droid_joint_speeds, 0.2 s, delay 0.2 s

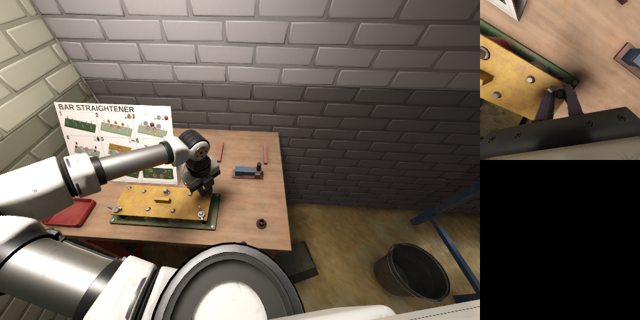R joints -75 105 101 132 86 72 -89, 590 66 76, 0 0 -100, 56 -83 0, 22. Torso joints 640. Base. Camera 247 -10 628, 64 -9 -76, -13 -99 0

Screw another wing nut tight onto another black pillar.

[-0.02, -0.04, -0.02, 0.02, 0.03, 0.04, 1.96, 1.00, 0.000, 0.000, 0.000, 0.00]
